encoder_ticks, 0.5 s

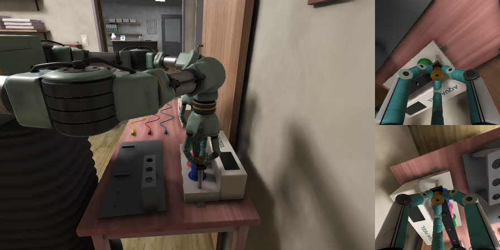R joints 90 19 -90 66 -125 109 59, 613 -126 146, 0 0 -100, -68 74 0, 21, tips 0 -18 146, 16 9 145, -16 10 145. L joints 87 20 -85 66 123 -113 -15, 613 131 145, 0 0 -100, 15 99 0, 21, tips 0 18 145, 17 -9 146, -16 -9 145. Torso joints 363. Base. Camera 528 -599 475, 8 91 -42, 100 -8 2
3072,2265,1023,2799,621,3292,2720,21,0,-18,146,16,9,145,-16,10,145,3043,2271,1081,2802,3451,758,1876,21,0,18,145,17,-9,146,-16,-9,145,363,0,0,2048

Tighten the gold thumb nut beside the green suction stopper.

3014,2261,1148,2797,475,3397,3519,6,0,3,134,-9,-5,128,9,-6,128,2987,2261,1204,2804,3420,645,1103,6,0,-1,135,-7,5,130,8,4,130,362,0,0,2048
